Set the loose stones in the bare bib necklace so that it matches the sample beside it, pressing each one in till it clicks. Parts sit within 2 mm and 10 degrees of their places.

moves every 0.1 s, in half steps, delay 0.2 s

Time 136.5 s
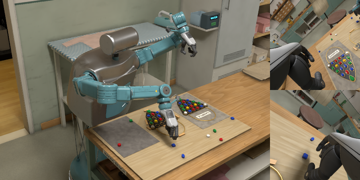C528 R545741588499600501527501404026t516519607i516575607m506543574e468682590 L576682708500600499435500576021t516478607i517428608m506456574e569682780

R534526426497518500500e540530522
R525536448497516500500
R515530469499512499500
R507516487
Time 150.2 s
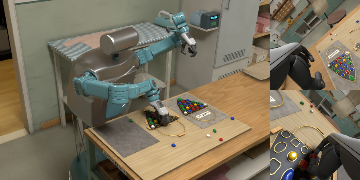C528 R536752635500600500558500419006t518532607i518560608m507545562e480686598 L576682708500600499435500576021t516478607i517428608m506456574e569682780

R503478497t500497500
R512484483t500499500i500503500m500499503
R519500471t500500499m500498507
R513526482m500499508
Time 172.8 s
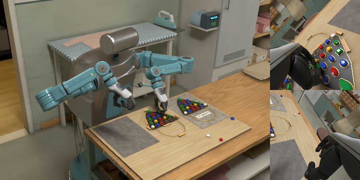C528 R486705593500600500589500455021t517521607i517572608m506544574e401687584 L537746658500600500443500582005t518469607i518441608m506456564e577704728

L500512500
hold
hold
hold
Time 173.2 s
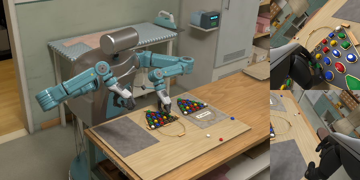C528 R486705593500600500589500455021t517521607i517572608m506544574e401687584 L540750659500600500441500581005t518469607i518441608m506455563e578706731

hold
L499500499
hold
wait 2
L500502500500504500500
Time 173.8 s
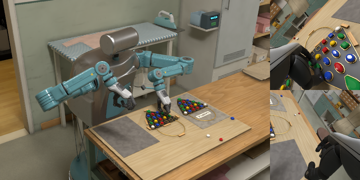C528 R486705593500600500589500455021t517521607i517572608m506544574e401687584 L540750659500600500441500581005t518469607i518441608m506455563e578706731

L500506500500506500500
L500510500
L500512500500502500500
L500510500
hold
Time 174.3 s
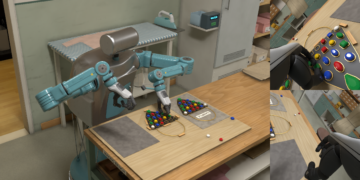C528 R486705593500600500589500455021t517521607i517572608m506544574e401687584 L540751659500600500443500582005t518469607i518441608m506455563e578707731

hold
L500502500t499496498i501506498
L500500500t500499499i501502499
L500500500t500501500i500499500
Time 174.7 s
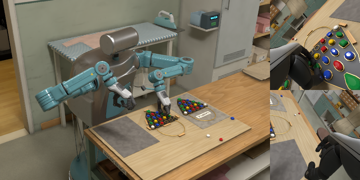C528 R486705594500600500589500455021t517521607i517572608m506544574e401687584 L540752659500600499443501582005t518469607i518441608m506455563e578707732

L500498500t500502500
L500488500t500503501i499498500
L503478497t500503500i499496500m500500501
L510484485i499495500m500501505
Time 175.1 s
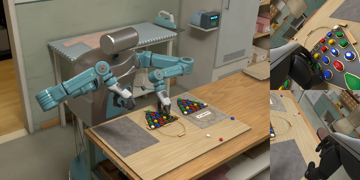C528 R486705593500600500589500455021t517521607i517572608m506544574e401687584 L540751659500600500443500582006t518469607i518440608m506455563e578707732

L515500472t500500499m500502507
L506528480t499499499i500498499m500502508
L494546497m500500506e497520497
L494540506m500499504
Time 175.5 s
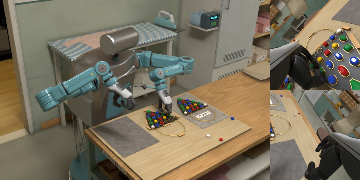C528 R486705593500600500589500455021t517521607i517572608m506544574e401687584 L542749656500600500443500582011t518472607i517436608m506456567e578706730

Lt501501502
Lt501502504i500502501
Lm500500501
Lt502503505
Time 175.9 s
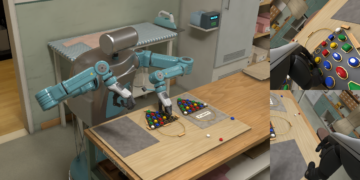C528 R486704594500600500589500455021t517521607i517572608m506544574e401687584 L541751655501600499443501582009t517469602i517434607m506456573e577707730

L501514499t501510506i499494502
L504484499t501512507i499493502
L513460490t501513506i499491502
L524450482499498499500t500510503i499496500
